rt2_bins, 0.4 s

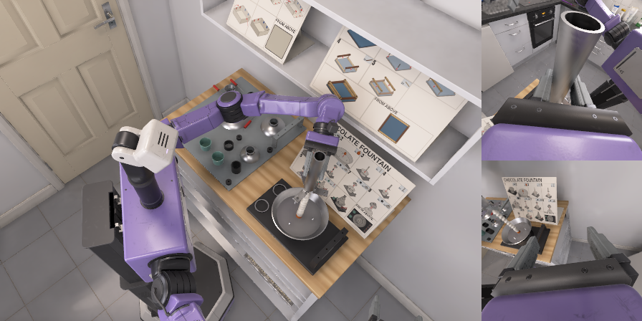R 608 -435 389, 55 65 -53, 77 -64 0, 94. L 529 -27 412, -44 -79 -44, -88 48 1, 37. Base. Camera 200 -490 1325, 12 52 -85, 98 -22 0

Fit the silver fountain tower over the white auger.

0 128 128 128 128 128 128 0 128 128 115 128 128 128 252 128 128 128
